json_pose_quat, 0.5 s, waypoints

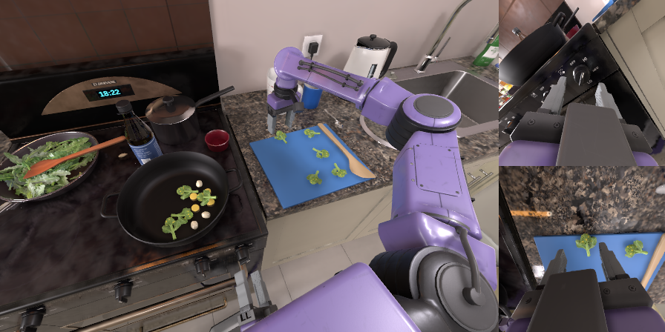R 590 -380 976, 0 1 -100, 5 -100 -1, 61. L 238 -90 848, 99 -17 0, -11 -63 -77, 56. Base. Head -26 50. Camera 120 -34 1445, 58 -28 -77, -44 -90 0
{"right": {"position": [0.590, -0.380, 0.976], "rotation": [0.004, -1.000, -0.026, 0.000], "gripper": 0.061}, "left": {"position": [0.238, -0.090, 0.848], "rotation": [0.244, -0.613, 0.353, -0.663], "gripper": 0.056}, "base": [0.000, 0.000, 0.000], "head": [-0.452, 0.872]}

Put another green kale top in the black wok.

{"right": {"position": [0.594, -0.390, 0.966], "rotation": [0.004, -1.000, -0.020, -0.001]}, "head": [-0.451, 0.871]}
